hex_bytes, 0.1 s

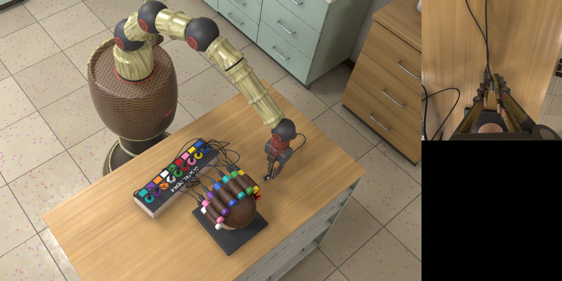R 279 1508 868, 2 100 0, 75 -1 -67, 12. Base. Camera 2437, 2 83 56, 100 -2 0

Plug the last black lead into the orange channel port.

7FD7436C780F902808FFF800800800
